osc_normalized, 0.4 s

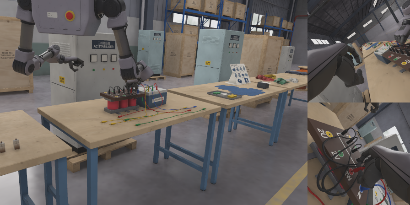R 528 -223 151, 38 13 -92, 26 94 24, 0, tips 9 37 108, 22 56 111, 5 45 62, -12 43 56, -28 40 51. L 514 171 286, 43 -43 -79, -61 51 -61, 10, tips 15 -29 108, 22 -64 109, 5 -44 75, -11 -40 66, -27 -37 59. Base. Camera -1229 -610 552, 96 12 -26, 14 -99 7

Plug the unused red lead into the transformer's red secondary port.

[-0.020, -0.003, -0.088, 0.009, 0.010, -0.001, 1.00, 0.000, 0.000, 0.000, 0.000, 0.000, 0.000, 0.000, 0.000, 0.000, 0.000, 0.000, 0.000, 0.000, 0.000, 0.000, 0.000, 0.000, 0.000, 0.000, 0.000, 0.000, 0.79, 0.000, 0.000, 0.000, 0.000, 0.000, 0.000, 0.000, 0.000, 0.000, 0.000, 0.000, 0.000, 0.000, 0.000, 0.000, 0.000, 0.000, 0.000]
